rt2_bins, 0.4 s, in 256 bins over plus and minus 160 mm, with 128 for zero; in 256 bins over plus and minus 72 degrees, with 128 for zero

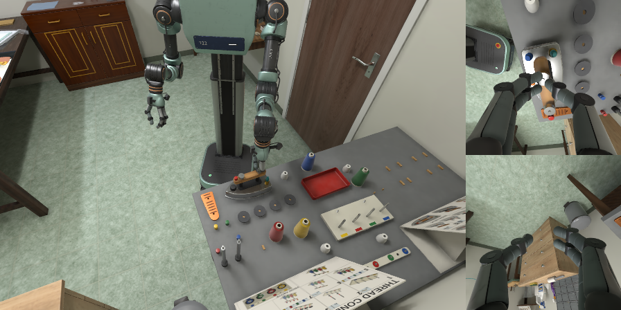R 390 -278 188, 39 -11 -91, 36 93 5, 32, tips 0 -25 145, 12 24 147, -12 24 147. L 568 227 152, 0 0 -100, 97 26 0, 3, tips 0 11 145, 12 -9 147, -12 -9 147. Base. Camera 1185 195 942, -64 -8 -76, -12 99 0

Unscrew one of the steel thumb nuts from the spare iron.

0 128 128 128 128 128 128 190 128 128 128 128 128 128 128 128 128 128 128 124 128 128 128 249 128 128 128 128 128 128 128 128 128 128 128 128
